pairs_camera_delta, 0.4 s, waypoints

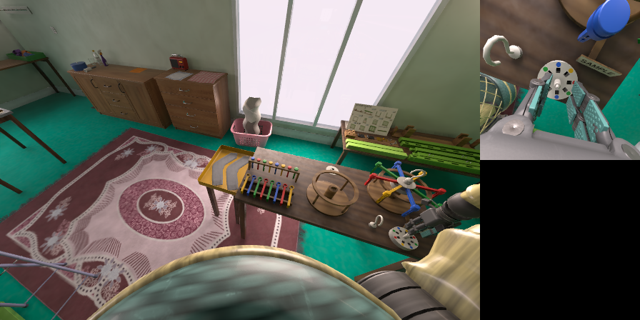R 806 317 734, 4 69 72, 97 15 -19, 38. Base. Head -8 46. Camera 873, -2 -69 -72

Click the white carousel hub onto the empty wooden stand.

position x=-4 y=+44 z=+37 rotation rx=+0.4 ry=+0.0 rz=+0.0 | base forward=+0 left=+0 turn_left=+0.0 | head pan=+0.1 tilt=+0.0
